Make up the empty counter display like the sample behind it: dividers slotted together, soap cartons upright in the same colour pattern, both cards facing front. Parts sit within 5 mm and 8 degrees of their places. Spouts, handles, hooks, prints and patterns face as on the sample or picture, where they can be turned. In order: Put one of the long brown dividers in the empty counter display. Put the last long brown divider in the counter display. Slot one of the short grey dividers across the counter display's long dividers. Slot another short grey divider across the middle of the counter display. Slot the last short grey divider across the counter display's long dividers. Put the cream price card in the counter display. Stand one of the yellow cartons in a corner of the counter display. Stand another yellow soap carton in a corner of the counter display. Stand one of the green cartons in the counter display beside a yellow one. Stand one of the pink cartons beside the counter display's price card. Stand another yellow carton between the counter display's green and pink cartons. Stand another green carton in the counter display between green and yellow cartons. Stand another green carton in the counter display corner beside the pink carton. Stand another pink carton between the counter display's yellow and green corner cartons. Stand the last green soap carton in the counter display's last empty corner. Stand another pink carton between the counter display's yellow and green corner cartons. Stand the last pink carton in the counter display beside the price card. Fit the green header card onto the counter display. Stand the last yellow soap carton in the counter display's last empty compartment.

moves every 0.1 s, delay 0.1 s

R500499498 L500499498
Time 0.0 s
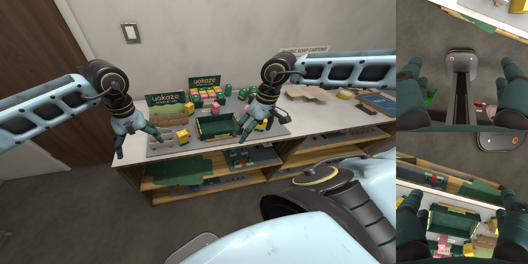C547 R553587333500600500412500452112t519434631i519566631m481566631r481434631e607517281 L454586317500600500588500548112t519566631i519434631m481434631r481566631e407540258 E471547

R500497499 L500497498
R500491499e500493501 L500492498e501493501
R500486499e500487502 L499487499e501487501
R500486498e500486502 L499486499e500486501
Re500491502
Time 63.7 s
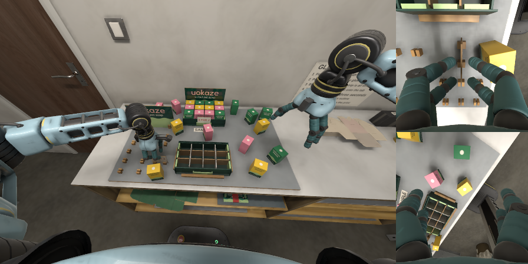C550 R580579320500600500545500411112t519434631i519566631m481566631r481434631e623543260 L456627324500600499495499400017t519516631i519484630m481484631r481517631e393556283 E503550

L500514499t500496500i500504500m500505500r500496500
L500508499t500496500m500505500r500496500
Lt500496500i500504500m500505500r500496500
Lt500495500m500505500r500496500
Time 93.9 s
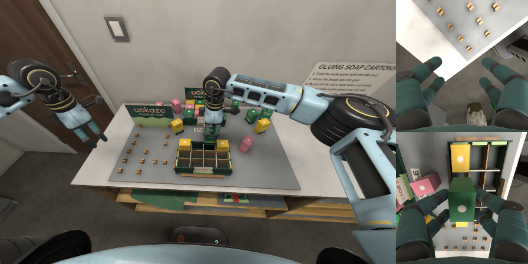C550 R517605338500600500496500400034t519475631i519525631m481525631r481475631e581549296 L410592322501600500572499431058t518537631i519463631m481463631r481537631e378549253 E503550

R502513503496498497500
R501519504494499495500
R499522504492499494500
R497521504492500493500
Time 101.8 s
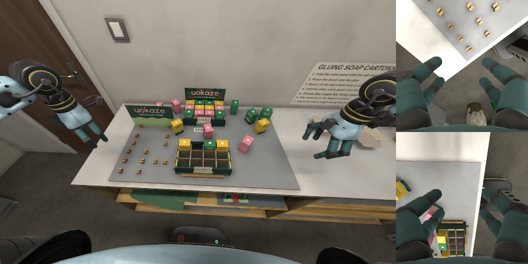C550 R604592311501600500498500400059t519462631i519537631m481537631r481463631e630549240 L410593322501600500572499431058t518537631i519463631m481463631r481537631e377549254 E503550

hold
B499499502
B498497508
B496492517
B494487526
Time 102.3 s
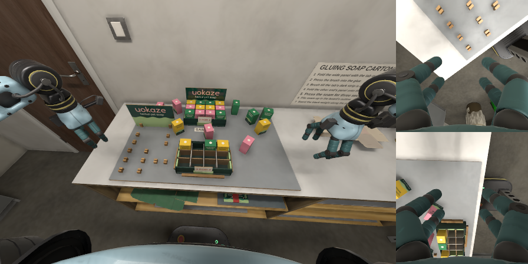C550 R604592311501600500498500400059t519462631i519537631m481537631r481463631e630549239 L410593322501600500572499431058t518537631i519463631m481463631r481537631e377549254 E503550

B492483535
B490479544
B489475552
B487472559
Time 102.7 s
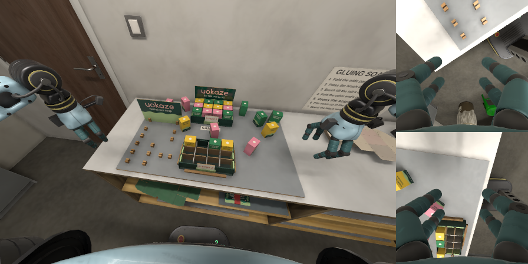C550 R604592311501600500498500400059t519462631i519537631m481537631r481463631e629549238 L410593322501600500572499431058t518537631i519463631m481463631r481537631e377549256 E503550

B486469565
B485466571
B485463576
B484461581
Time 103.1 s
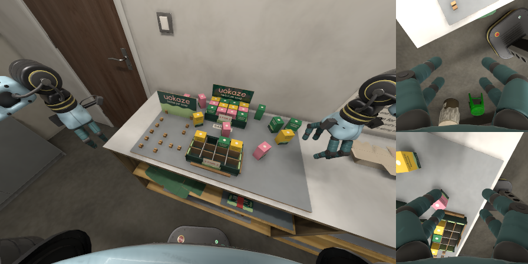C550 R604592311501600500498500400059t519462631i519537631m481537631r481463631e629549238 L410593322501600500572499431058t518537631i519463631m481463631r481537631e377549258 E503550

B483460584
B483459585
B483459586
B483458586
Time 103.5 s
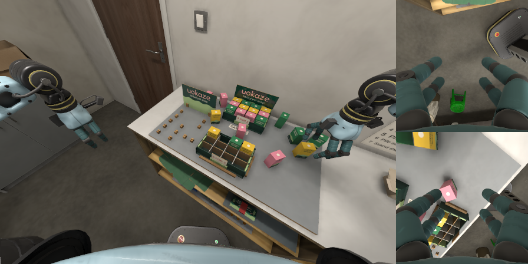C550 R604592311501600500498500400059t519462631i519537631m481537631r481463631e629549238 L410593322501600500572499431058t518537631i519463631m481463631r481537631e377549259 E503550

B483459585
B483460583
B484462580
B484463576
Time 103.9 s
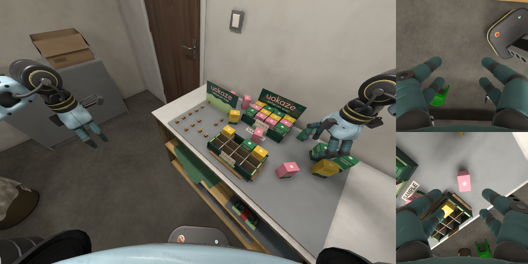C550 R604592311501600500498500400059t519462631i519537631m481537631r481463631e628549238 L410592322501600500572499431058t518537631i519463631m481463631r481537631e376549259 E503550

B485466571
B486469565
B488472558
B489475551
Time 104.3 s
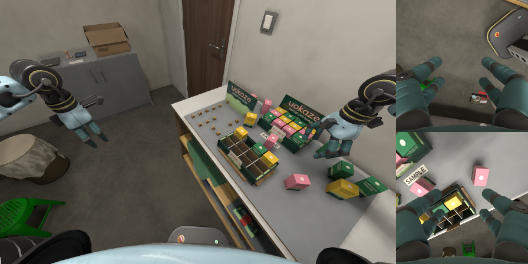C550 R604592311501600500498500400059t519462631i519537631m481537631r481463631e629549239 L410592322501600500572499431058t518537631i519463631m481463631r481537631e376549257 E503550

B491480543
B492484535
B494488526
B496492517
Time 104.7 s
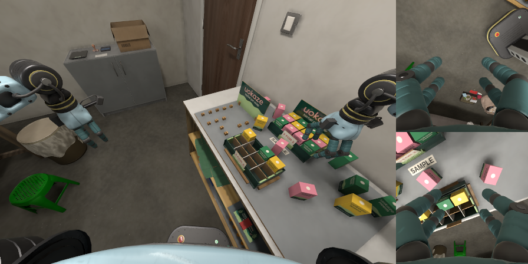C550 R604593311500600500498500400059t519462631i519537631m481537631r481463631e629549240 L410592322500600500572500431058t518537631i519463631m481463631r481537631e377549255 E503550

hold
hold
R499499500
hold
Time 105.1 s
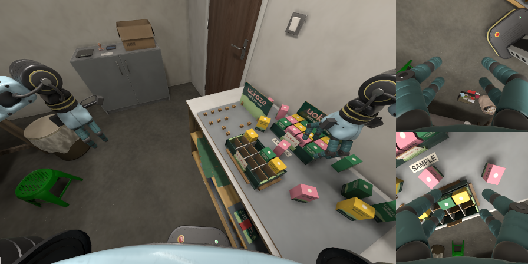C550 R604593311501600500498500400059t519462631i519537631m481537631r481463631e630549240 L410592322500600500572499431058t518537631i519463631m481463631r481537631e377549254 E503550

hold
hold
hold
hold
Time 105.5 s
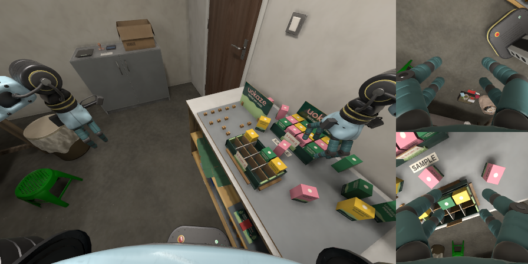C550 R604592311501600500498500400059t519462631i519537631m481537631r481463631e630549240 L410592322500600500572499431058t518537631i519463631m481463631r481537631e377549254 E503550

hold
E485500
E457500
E422500
E390500
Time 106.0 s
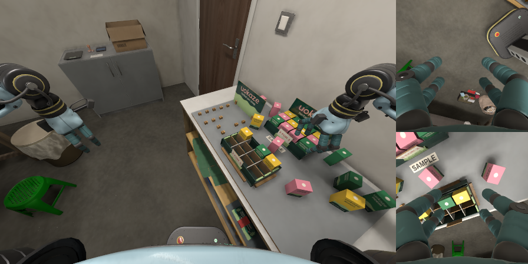C550 R596592320501600500507500400059t519462631i519537631m481537631r481463631e628549251 L402593314501600500578499438058t518537631i519463631m481463631r481537631e376549243 E498550

E370500
E366500
E380500
E409500
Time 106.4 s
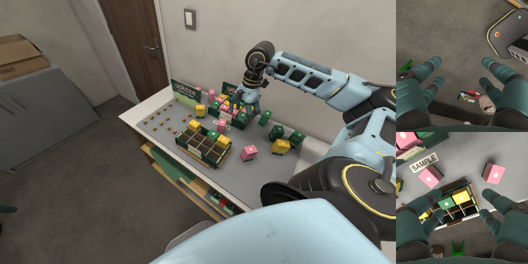C550 R539592354501600500555500417059t519462631i519537631m481537631r481463631e601549311 L374593253501600500599499484058t518537631i519463631m481463631r481537631e386549178 E468550

E446500
hold
hold
hold
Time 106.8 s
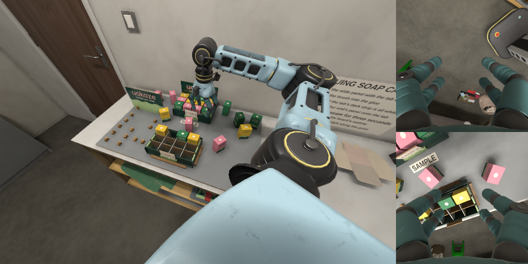C550 R508592359500600500574500432059t519462631i519537631m481537631r481463631e578549332 L372592221501600500600499509058t518537631i519463631m481463631r481537631e402549151 E454550

hold
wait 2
R494494506500496500500m500501500
R485489515500491500500
R474489526500485500500
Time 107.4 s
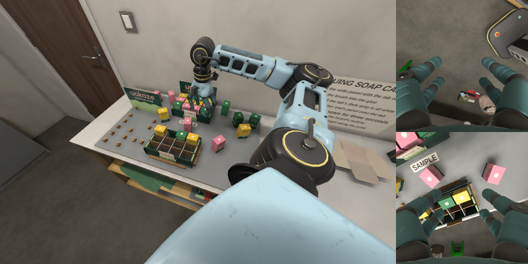C550 R506592360501600500575500434059t519462631i519537631m481537631r481463631e577549333 L372592220501600500600499509058t518537631i519463631m481463631r481537631e402549151 E454550

R466495533500480500500
R464507535500478500500
R466519533501476501500
R474532526501476501500
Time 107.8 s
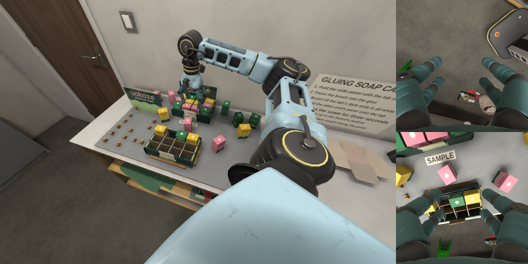C550 R496591371501600499587499452059t519462631i519537631m481538631r481463631e566548339 L372593220501600500600499509058t518537631i519463631m481463631r481537631e402549151 E454550

R482542519501476501500
R490551512501476501500
R495555506501476501500
R498554502501479501500
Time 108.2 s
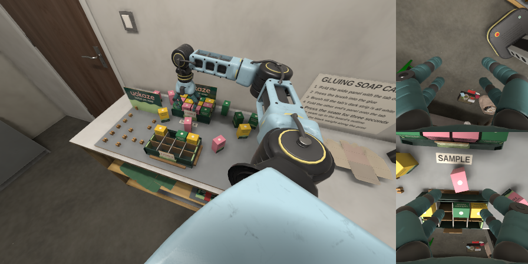C550 R490604377500600499597499477059t519462631i519537631m481538631r481463631e558551341 L372592220501600500600499509058t518537631i519463631m481463631r481537631e402549150 E454550

R500548500501483501500
R501532499
hold
R501505499501498500500
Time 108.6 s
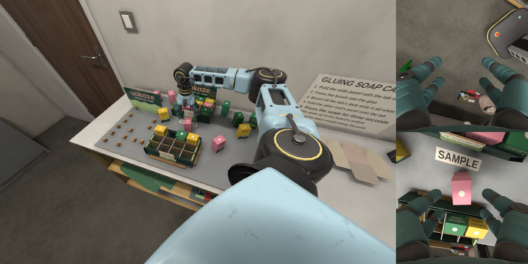C550 R489618377500600500600500494059t519462631i519537631m481538631r481463631e557556341 L372592220501600500600499509058t518537631i519463631m481463631r481537631e402549150 E454550

R501501499
hold
hold
R501507500t500505500i500495500m500495500r500505500
R500515501e495502501
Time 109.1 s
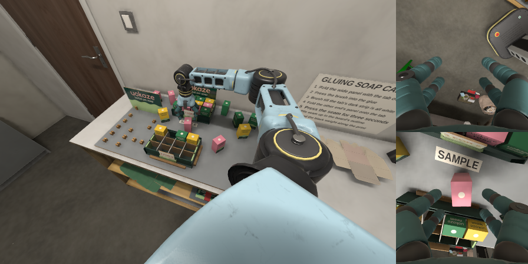C550 R489619377500600500600500495059t519462631i519537631m481538631r481463631e557556341 L372593220501600500600499509058t518537631i519463631m481463631r481537631e402549150 E454550

R500520501499500500500t500505500i500495500m500495500r500505500e494503501
R500520501t500505500i500495500m500495500r500505500
R501517500t500505500i500495500m500495500r500505500
R501513499t500505500i500495500m500495500r500505500
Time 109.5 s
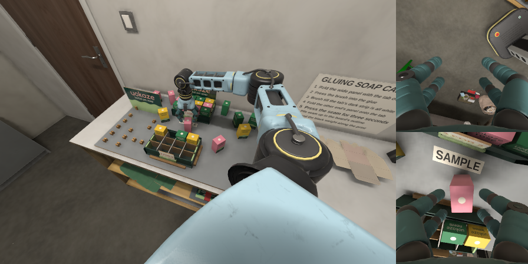C550 R489625378500600500600500495048t519468631i519532631m481533631r481468631e555557342 L372592220501600500600499509058t518537631i519463631m481463631r481537631e402549150 E454550

Rt500505500i500495500m500495500r500505500
Rt500505500i500495500m500495500r500505500
Rt500505500i500495500m500495500r500506500
Rt500499500i500499500m500495500r500502500
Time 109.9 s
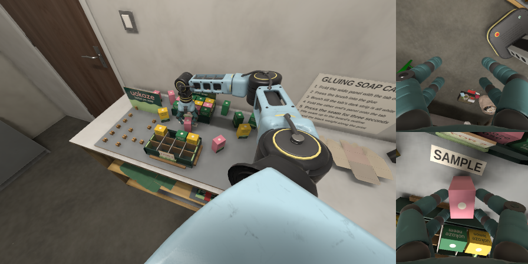C550 R489628378500600499600500495037t519474631i519527631m481527631r481473631e555558342 L372592220501600500600499509058t518537631i519463631m481463631r481537631e402549150 E454550

Rt500502500i500495499m500495499r500504499
R501497500t500507498i500489497m500489497r500511497
R501488500t500512497i500483495m500484495r500517495
R501476499500499500500i500483495m500483495r500518495
R500464497500493500500
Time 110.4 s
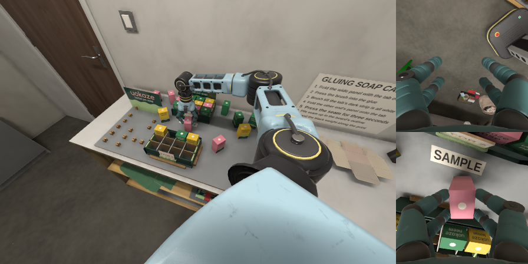C550 R489626378500600499600500495034t519475631i519526631m481525631r481475631e555557341 L372592220501600500600499509058t518537631i519463631m481463631r481537631e402549150 E454550

R500456495500486500500i500483495
R498455491500480500500
R497457488500477500500r500516495
R495462482500476500500
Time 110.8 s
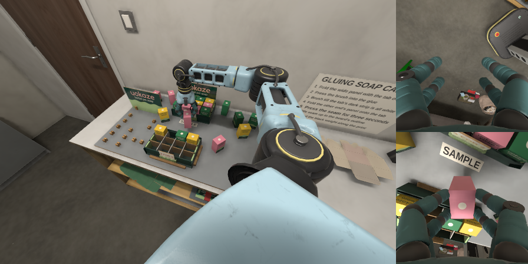C550 R489613376500600500599500511034t519476631i519526631m481525631r481475631e557554341 L372592220501600500600499509058t518537631i519463631m481463631r481537631e402549150 E454550

R494467477500476500500
R493473472500476500500
R492478468500476500500
R491484466500476500500
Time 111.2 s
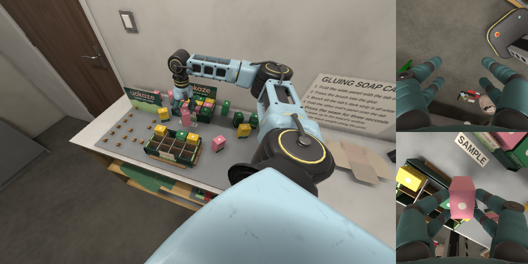C550 R486603369500600500593500537034t519476631i519526631m481525631r481475631e558551341 L372592220501600500600499509058t518537631i519463631m481463631r481537631e402549150 E454550

R491489464500476500500
R491494463499477500500
R491496463499477500500
R490498462499477500500e495498502
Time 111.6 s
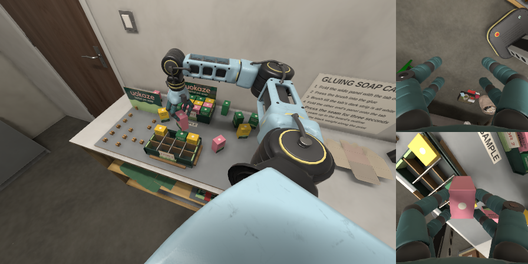C550 R483600358500600500580500560034t519476631i519526631m481525631r481475631e558551341 L372592220501600500600499509058t518537631i519463631m481463631r481537631e402549150 E454550

R490499462499476500500e493498503
R490499461500476500500e492498501
R490499461500476500500e490499502
R490502460500476500500e489499502
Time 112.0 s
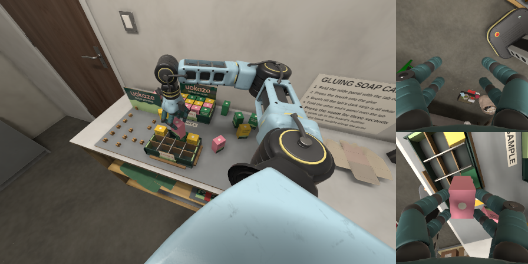C550 R480600346500600500561500579034t519476631i519526631m481525631r481475631e556551342 L372593220501600500600499509058t518537631i519463631m481463631r481537631e402549150 E454550

R490506461499477500500
R492516468499479500500
R494523476499482500500
R498521487499488501500
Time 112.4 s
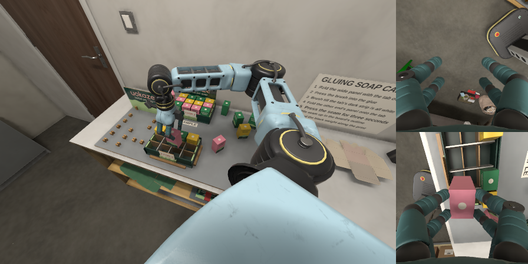C550 R476603334500600500539500592034t519476631i519526631m481525631r481475631e553550342 L372593220501600500600499509058t518537631i519463631m481463631r481537631e402549151 E454550

R500512493499493501500
hold
R501500499
hold
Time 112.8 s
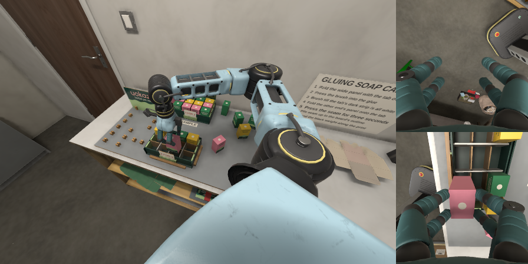C550 R476607332500600500531501595034t519476631i519526631m481525631r481475631e552552342 L372593220501600500600499509058t518537631i519463631m481463631r481537631e402549150 E454550

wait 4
R502498500
hold
R501499500
R501499500
hold
hold
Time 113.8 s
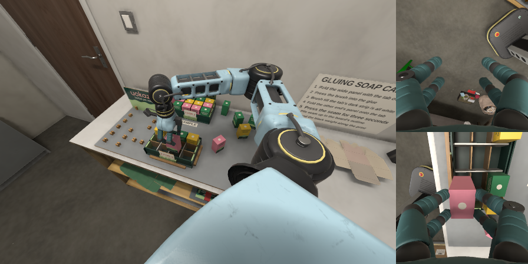C550 R476607332500600499531501595034t519476631i519526631m481525631r481475631e552552342 L372593220501600500600499509058t518537631i519463631m481463631r481537631e402549151 E454550

R501504500
R501508500500499502500
R503510500498499505500
R505508502496499508500
R506509503495500509500
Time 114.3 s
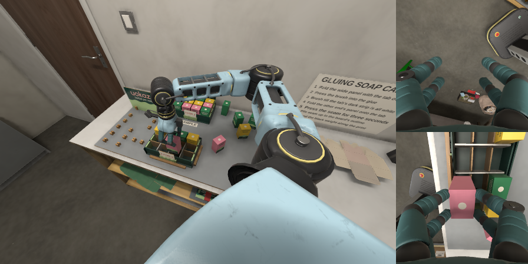C550 R476610332497600498530502595034t519476631i519526631m481525631r481475631e553553342 L372593220501600500600499509058t518537631i519463631m481463631r481537631e402549151 E454550

R507511503495500509500
R505511502
R504509501498500504500
R504505501
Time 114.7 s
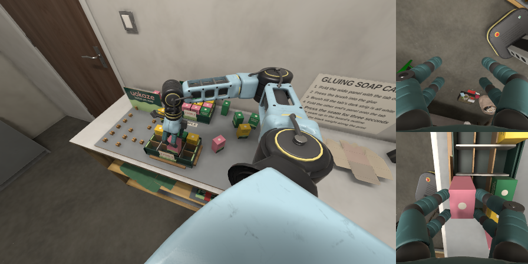C550 R477613333488599493530510595034t519476631i519526631m481525631r481475631e560554341 L372592220501600500600499509058t518537631i519463631m481463631r481537631e402549150 E454550

R505503502500500500500
R503505500502500497500
R499508498504500494500
R494513495505500492500
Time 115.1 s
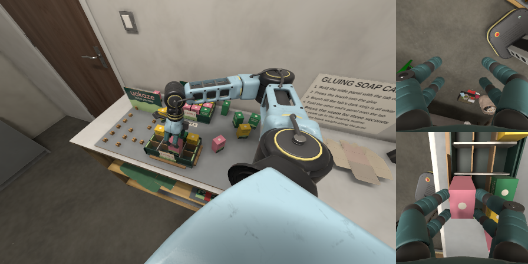C550 R478615334489599494530509595034t519476631i519526631m481525631r481475631e561555340 L372592220501600500600499509058t518537631i519463631m481463631r481537631e402549151 E454550

R492516494506500491500
R493518495505500492500
R495518496504500495500
R498518497502500497500
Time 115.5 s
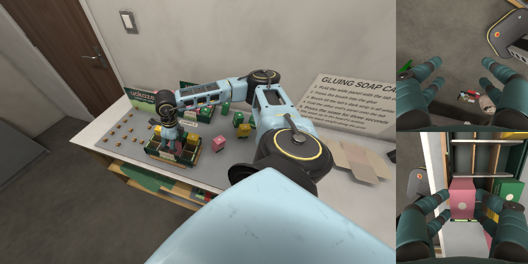C550 R476621332499600499530501595034t519476631i519526631m481525631r481475631e553557342 L372593220501600500600499509058t518537631i519463631m481463631r481537631e402549151 E454550

R500516498
R501513499
R501509500
R501505500
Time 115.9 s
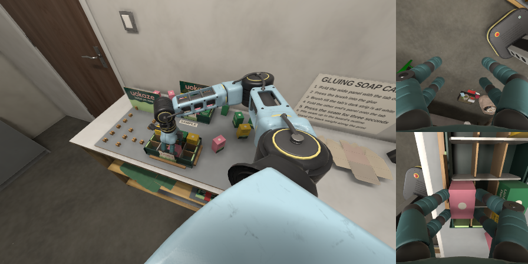C550 R475626332501600501530499595034t519476631i519526631m481525631r481475631e550559342 L372593220501600500600499509058t518537631i519463631m481463631r481537631e402549151 E454550

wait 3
Rt500505499i500491498m500491498r500508498
Rt500500499i500499500m500501500r500501500
Rt500498500i500502500m500502500r500498500
Rt500496500i500504500m500504500r500496500
Rt500490501i500510500m500510500r500489500
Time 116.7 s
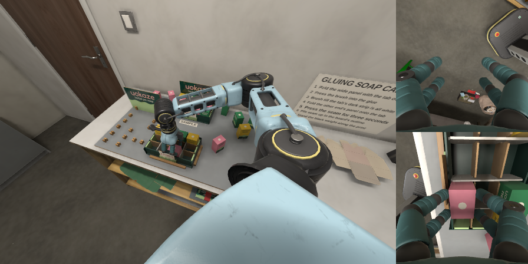C550 R475627332500600501530499595037t519474631i519527631m481527631r481474631e550559342 L372593220501600500600499509058t518537631i519463631m481463631r481537631e402549151 E454550

Rt500488501i500512500m500511500r500488500
Rt500491500i500508500r500491500
Rm500504500
hold
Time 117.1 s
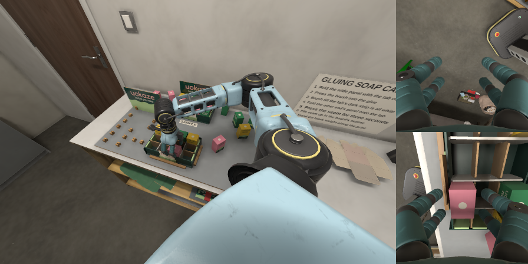C550 R475627332500600501530499595058t519463632i519537631m481537631r481463631e550559342 L372593220501600500600499509058t518537631i519463631m481463631r481537631e402549151 E454550

hold
R501499499
R501498499
R501491499
R501481500
R510473503500499500500
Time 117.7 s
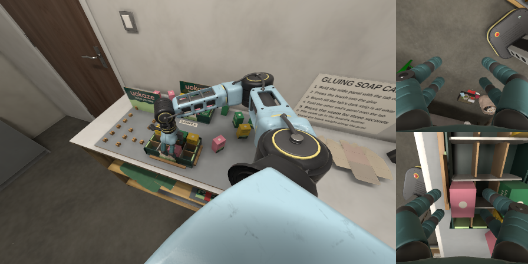C550 R475626332500600501530499595060t519462631i519538631m481538631r481462631e550559342 L372593220501600500600499509058t518537631i519463631m481463631r481537631e402549151 E454550

R525471509500497500500
R543476516500495500500
R557485521500493500500
R565493524499492500500
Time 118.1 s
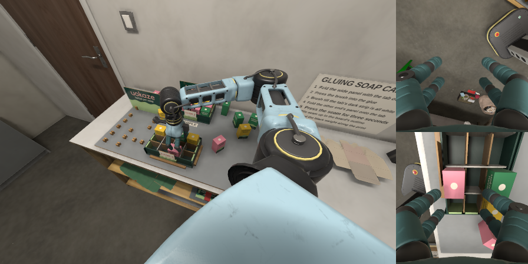C550 R484617335500600501527499596060t519462631i519538631m481538631r481462631e558556341 L372593220501600500600499509058t518537631i519463631m481463631r481537631e403549151 E454550

R568498525499492500500
R569500525499492499500
R569500526500492499500
R569500525500491499500
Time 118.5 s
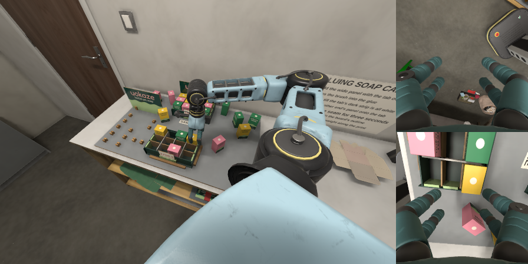C550 R505616343499600500518500598060t519462631i519538631m481538631r481462631e578553332 L372592220501600500600499509058t518537631i519463631m481463631r481537631e402549151 E454550

R569500525500491499500e544492459
R570500525500491499500e539494459
R569499526500492499500
R569500525500492500500
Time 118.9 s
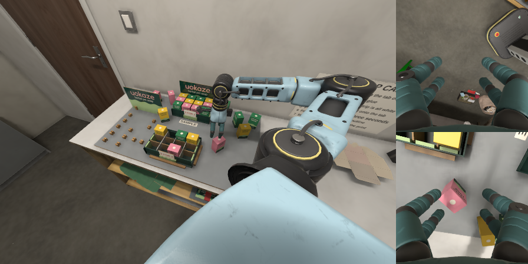C550 R527616352500600500508500600060t519462631i519538631m481538631r481462631e593549319 L372592220501600500600499509058t518537631i519463631m481463631r481537631e402549151 E454550

R569500525500492500500
R569500525500492499500
R568499525500492499500e514498474
R562503523500493499500e509501482
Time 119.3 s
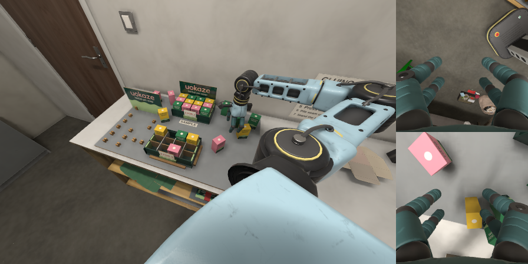C550 R549616360499600499499501600060t519462631i519538631m481538631r481462631e601548307 L372593220501600500600499509058t518537631i519463631m481463631r481537631e402549151 E454550

R552508519500494499500
R536511513501496499500
R521508507
hold
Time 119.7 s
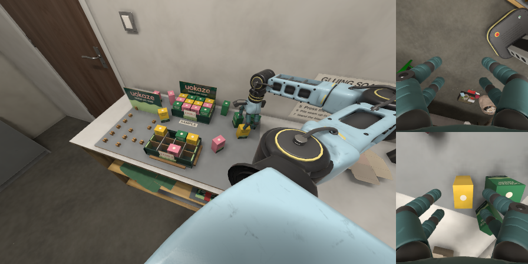C550 R564619366500600499493501600060t519462631i519538631m481538631r481462631e603548302 L371593220501600500600499509058t518537631i519463631m481463631r481537631e401549151 E454550

hold
hold
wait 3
R499500499
hold
